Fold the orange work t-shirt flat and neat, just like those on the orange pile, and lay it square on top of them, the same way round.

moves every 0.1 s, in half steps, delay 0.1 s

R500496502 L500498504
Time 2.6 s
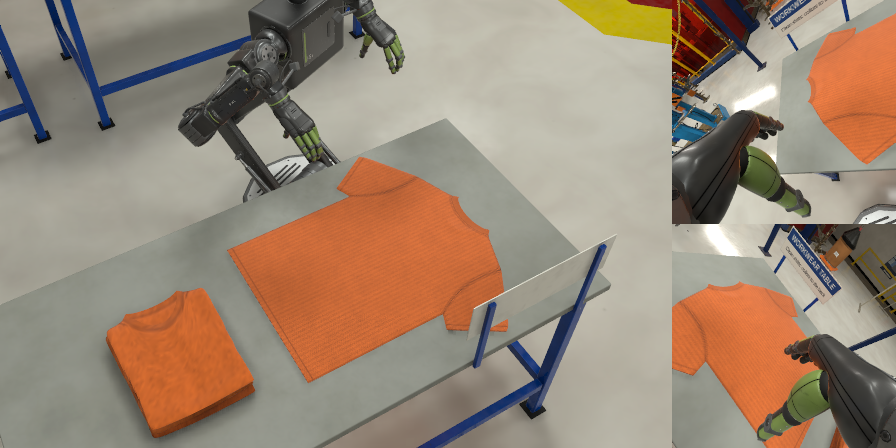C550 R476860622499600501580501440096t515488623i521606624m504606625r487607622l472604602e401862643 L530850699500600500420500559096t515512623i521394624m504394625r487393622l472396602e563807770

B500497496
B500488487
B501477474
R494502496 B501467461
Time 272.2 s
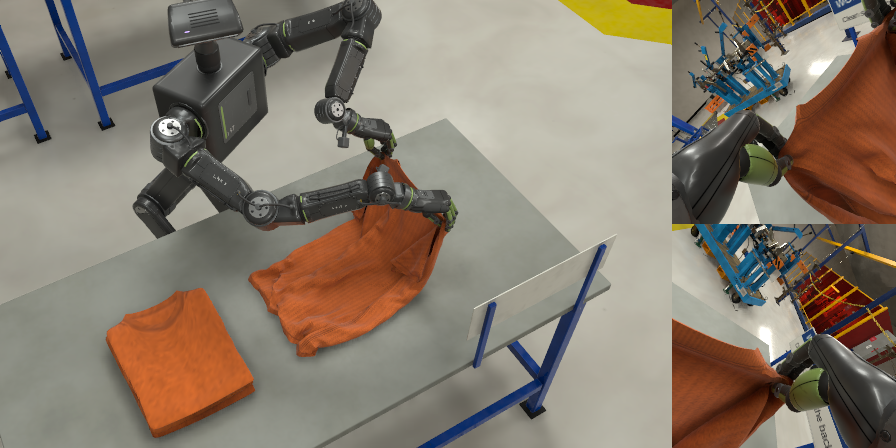C550 R568871560538592488591466523000t517539624i524554626m504553626r488548622l472549609e454849553 L532871621521598502403521489000t516455622i520443625m504446624r487449622l472447609e515798684

Re508518503 Le493524513
Re508516503 Le493524513
Re508516505 Le493524511
R496498498e506514506 L496500502e493524511
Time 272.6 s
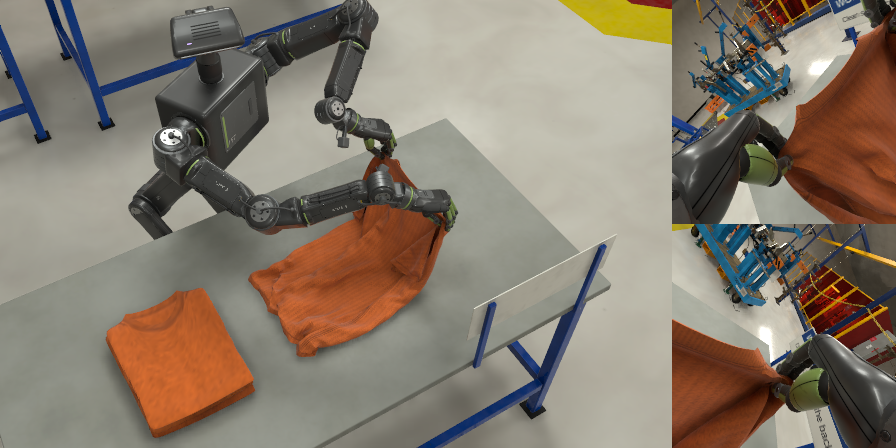C550 R568871560537592488591466523000t517539624i524554626m504553626r488548622l472549609e455853553 L532871621521598502403521489000t516455622i520443625m504446624r487449622l472447609e513802687

Re506516506 Le493524511
Re506514506 Le493522511
Re506510506 Le494518506
R498502500e504508506 L496502502e496514504
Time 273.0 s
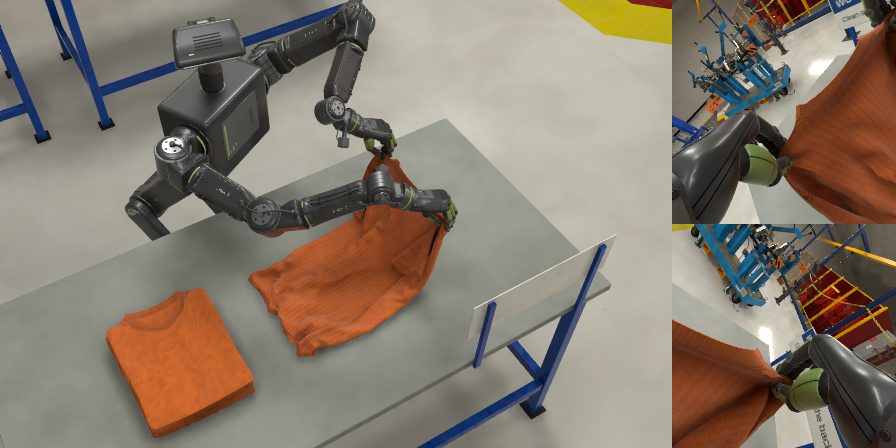C550 R567871560537592488591466523000t517539624i524554626m504553626r488548622l472549609e456857554 L532871621521598502403521489000t516455622i520443625m504446624r487449622l472447609e511807689

Re504504506 Le498510504
hold
R496500498
hold
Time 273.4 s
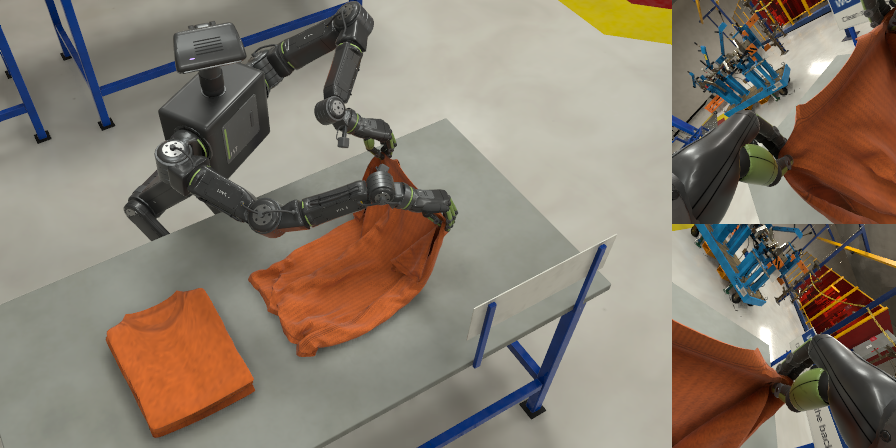C550 R568871560537592488591466523000t517539624i524554626m504553626r488548622l472549609e456858554 L532871621521598502403521489000t516455622i520443625m504446624r487449622l472447609e510809690

hold
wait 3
R494502498 L494502502 B501501500
L492502501 B501502500
R492502497 L492502499 B502503500
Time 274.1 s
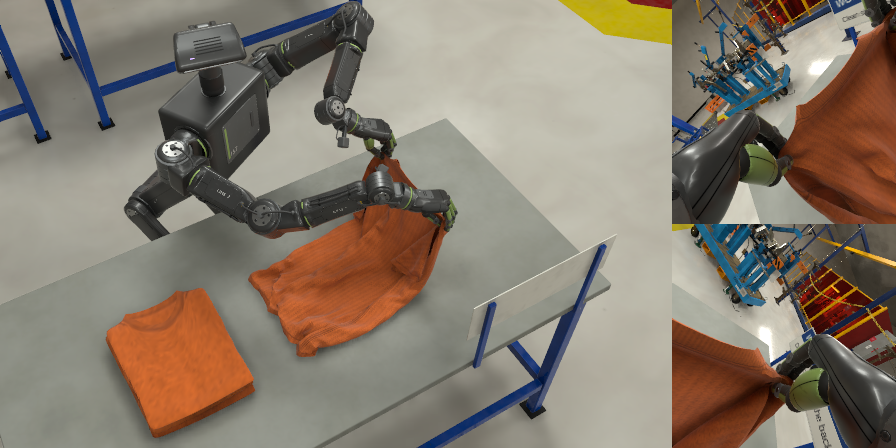C550 R567871560538592488591466523000t517539624i524554626m504553626r488548622l472549609e456858554 L531871621521598502403521489000t516455622i520443625m504446624r487449622l472447609e510809690

R490502495 L490502501 B502503500
R489502493 L488502499 B503504500
R485502493 L486502497 B503505500
R483500493 L484502497 B503506500
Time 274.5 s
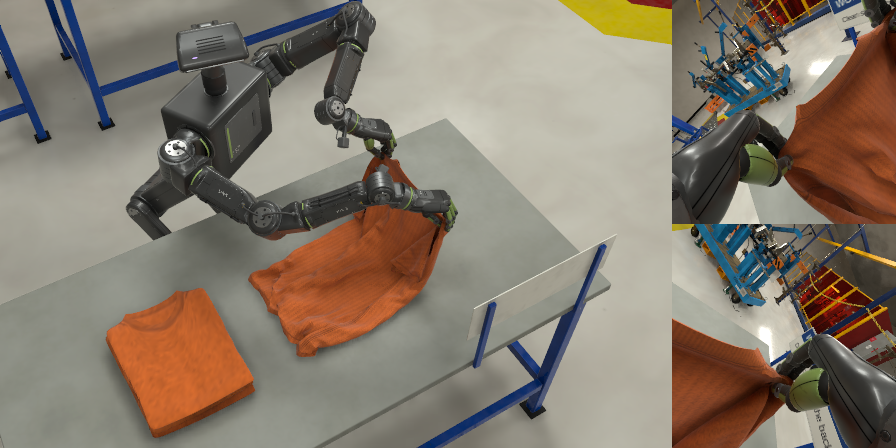C550 R567871560538592488591466523000t517539624i524554626m504553626r488548622l472549609e457859553 L531871621521598502403521489000t516455622i520443625m504446624r487449622l472447609e512808689

R483500493 L482502497 B504507500
R481500491 L482502495 B505508500
R481502491 L481502493 B505508500
R481502489 L479502491 B505508500
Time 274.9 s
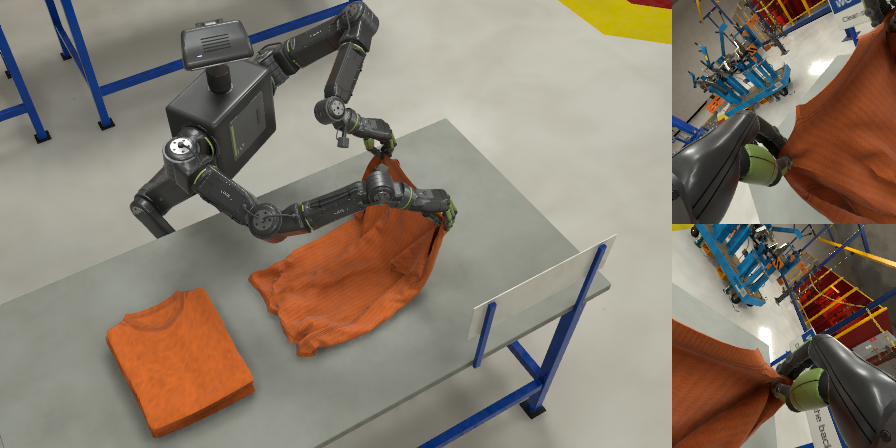C550 R567871560538592488591466523000t517539624i524554626m504553626r488548622l472549609e457860551 L532871621521598502403521489000t516455622i520443625m504446624r487449622l472447609e515808688

R477500488 L475502492 B506509500
R475500488 L473502492 B507510500
R477502488 L475502492 B507511500
R477502488 L475502492 B507511500
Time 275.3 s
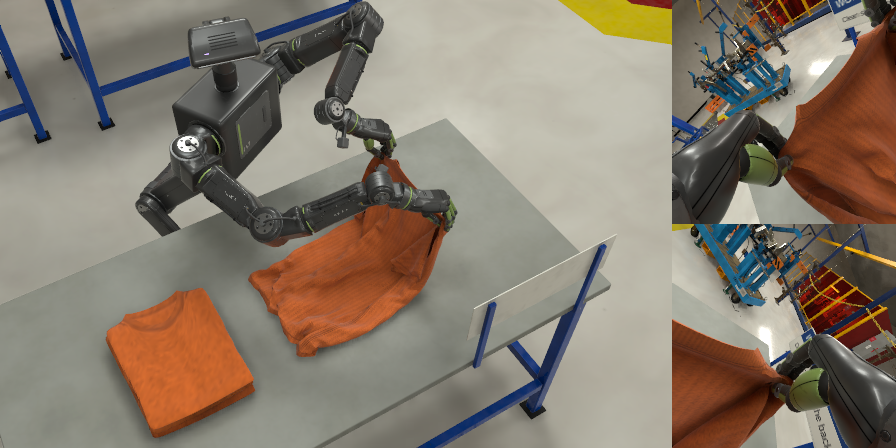C550 R567871560538592488591466523000t517539624i524554626m504553626r488548622l472549609e458861550 L531871621521598502403521489000t516455622i520443625m504446624r487449622l472447609e517807687

R473500486 L473502492 B507512500
R471500486 L471502490 B507512500
R471502486 L471500490 B508512500
R471500486 L469500490 B508513500
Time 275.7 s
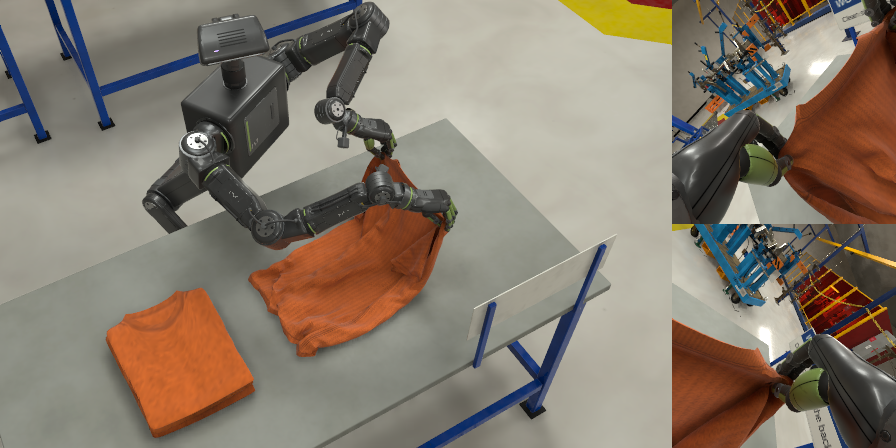C550 R567871560538592488591466523000t517539624i524554626m504553626r488548622l472549609e459864549 L532871621521598502403521489000t516455622i520443625m504446624r487449622l472447609e522806685

R471500484 L469502488 B508514500
R469502486 L469502490 B509514500
R469500486 L469502490 B509514500
R469502484 L469502488 B509514500
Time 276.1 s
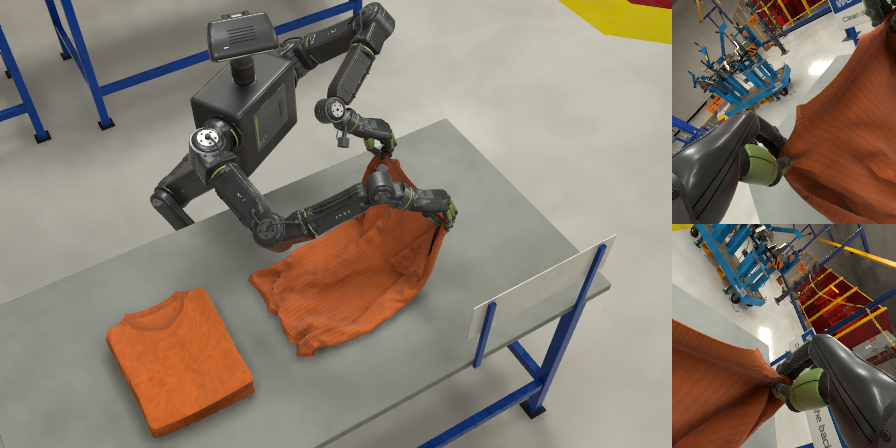C550 R568871560538592488591466523000t517539624i524554626m504553626r488548622l472549609e460865548 L532871621521598502403521489000t516455622i520443625m504446624r487449622l472447609e525806684

R469502484 L467502488 B509514500
R469500484 L467502488 B509514500
R467500484 L467502488 B509514500
R467500486 L467500488 B509514500
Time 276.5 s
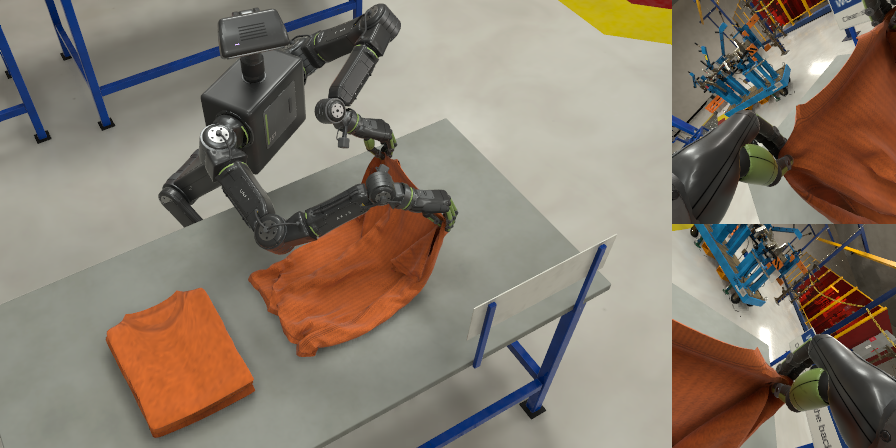C550 R568871560538592488591466523000t517539624i524554626m504553626r488548622l472549609e461866548 L532871621521598502403521489000t516455622i520443625m504446624r487449622l472447609e528805682

R469500484 L467500488 B509514500
R469500484 L467502490 B509514500
R469502486 L469502490 B508514500
R469502486 L469502488 B508514500
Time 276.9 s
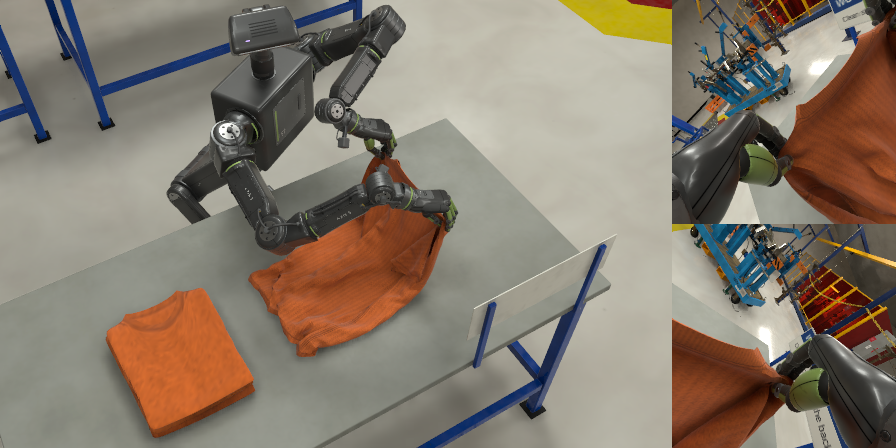C550 R568871560538592489591466523000t517539624i524554626m504553626r488548622l472549609e461867548 L532871621521598502403521489000t516455622i520443625m504446624r487449622l472447609e532805680

R471500488 L469500490 B509514500
R471500486 L469500490 B509514500
R473502486 L471502490 B508513500
R473500488 L471502492 B508512500
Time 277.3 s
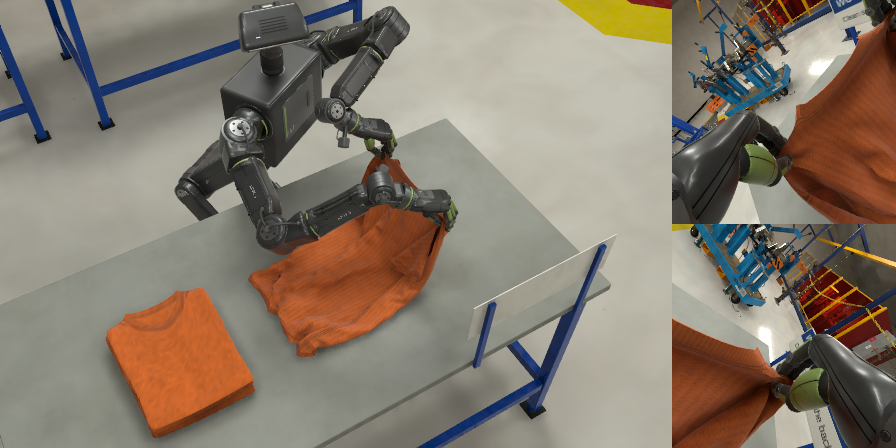C550 R568871560538592489591466523000t517539624i524554626m504553626r488548622l472549609e462868550 L532871621521598503403521489000t516455622i520443625m504446624r487449622l472447609e535805678

R471498488e471494488 L471500492 B508512500
R473500488e473496490 L473500492 B507512500
R475500490498500500500 L475500492 B507511500
R475500490 L475500494 B507511500
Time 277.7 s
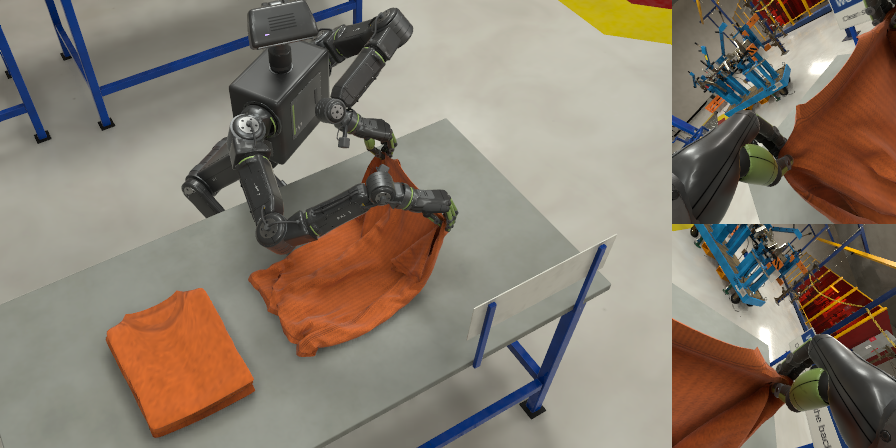C550 R568871560538592489591466523000t517539624i524554626m504553626r488548622l472549609e462868550 L532871621521598503403521489000t516455622i520443625m504446624r487449622l472447609e537805677

R479500489 L477502494 B506510500
R479502491 L477502494 B506510500
R479500491 L478500496 B506509500
R481500493 L482500495 B505508500
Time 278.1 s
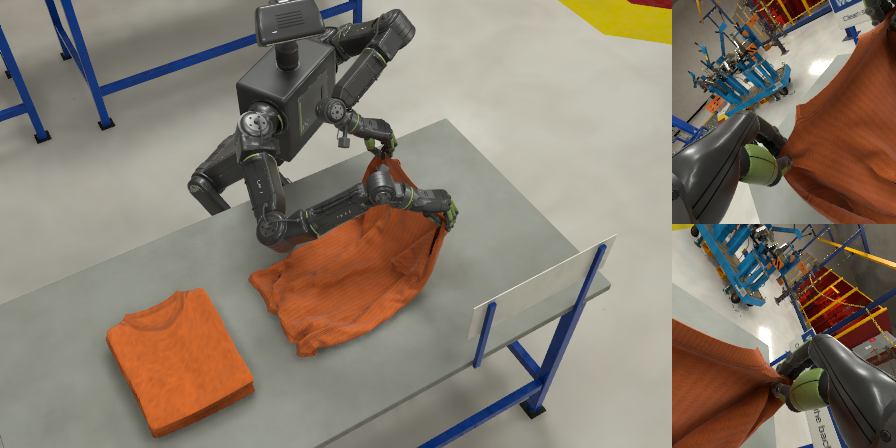C550 R568871560538592488591466523000t517539624i524554626m504553626r488548622l472549609e462868552 L532871621521598502403521489000t516455622i520443625m504446624r487449622l472447609e539806676

R483500493 L484502495 B504507500
R483500493 L482500497 B504507500
R486500495 L484500499 B504506500
R488500497 L488500501 B504505500
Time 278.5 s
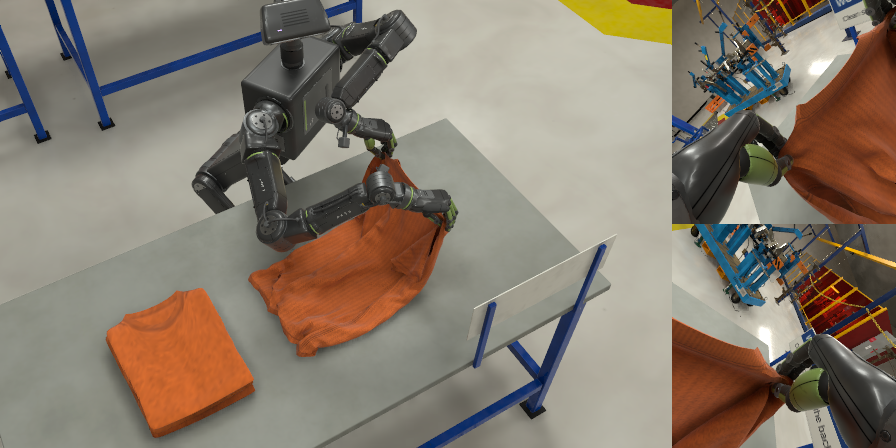C550 R568871560538592488591466523000t517539624i524554626m504553626r488548622l472549609e462868553 L532871621521598502403521489000t516455622i520443625m504446624r487449622l472447609e539806676

R490500497 L490502501 B503505500
R492502497 L490502501 B502504500
R492500501 L490500503 B502503500
R492500501 L492500503
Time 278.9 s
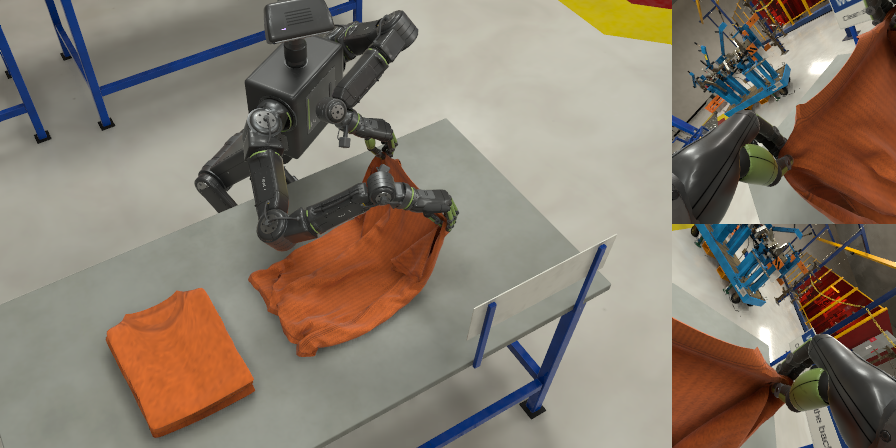C550 R568871560538592488591466523000t517539624i524554626m504553626r488548622l472549609e462868554 L532871621521598502403521489000t516455622i520443625m504446624r487449622l472447609e540806675

B501501500
hold
L498500504
hold
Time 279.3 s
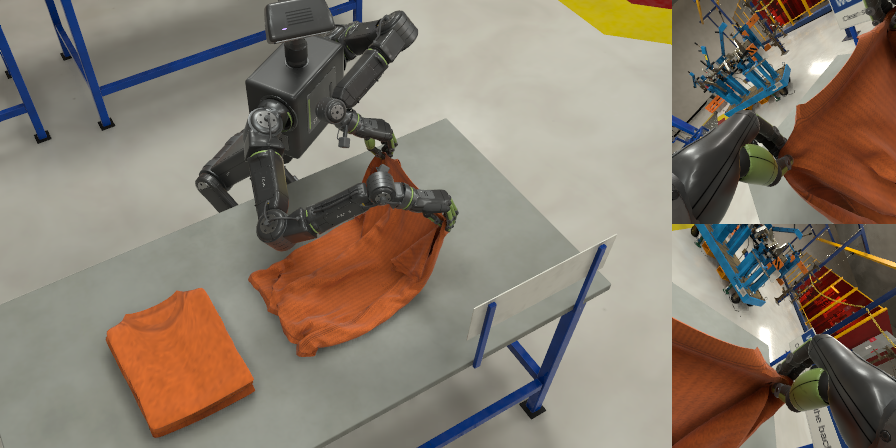C550 R568871560538592488591466523000t517539624i524554626m504553626r488548622l472549609e462868554 L532871621521598502403521489000t516455622i520443625m504446624r487449622l472447609e540806675

hold
R498496504 L498498504
hold
R502500504 L502502506
R506506506 L505504508
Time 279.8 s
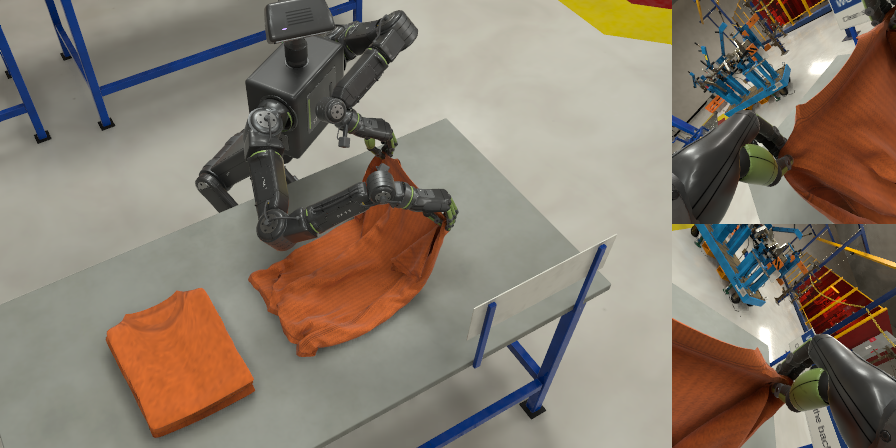C550 R568870560538592488591466523000t517539624i524554626m504553626r488548622l472549609e462868554 L532871621521598502403521489000t516455622i520443625m504446624r487449622l472447609e540806675

R511510509 L511510511
R519516515 L519516519500498502500
R528524520498500502500 L526524524e535518512
R536530528496498504500 L534530530498498504500e551534514
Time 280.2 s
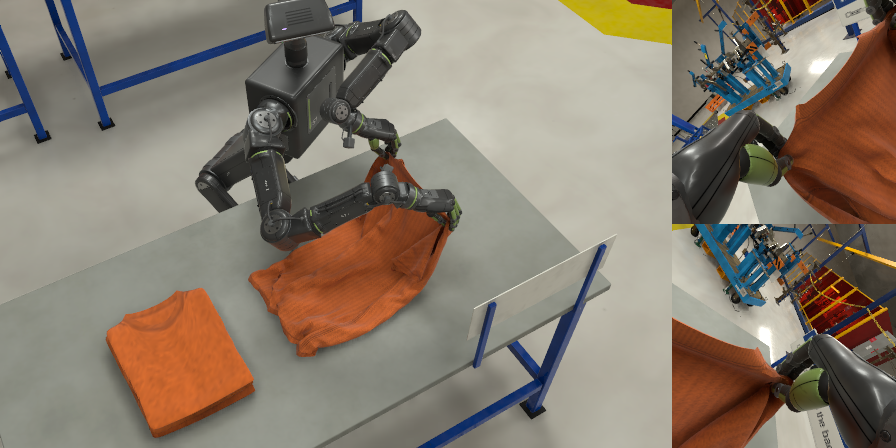C550 R571873562537592488591466523000t517539624i524554626m504553626r488548622l472549609e464869554 L535873623520598503403521488000t516455622i520443625m504446624r487449622l472447609e543807677

R542536531 L542538533498498504500e556536520
R549544535496500504500 L549544537498498504500e560544526
R553550536496500504500 L551550540498498504500e562552530
R557556538496500504500 L553556542498498506500
